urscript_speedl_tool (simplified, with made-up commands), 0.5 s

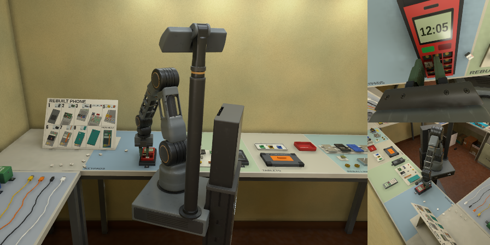R -190 688 1357, 0 100 0, 100 0 4, 24. Base. Camera 735, 1 35 94, 100 -4 0

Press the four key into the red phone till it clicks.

speedl(in_tool([0.000, 0.000, -0.018, 0.00, 0.00, 0.00]), a=5)
rq_move(255)
set_base([0.000, 0.000, 0.000])
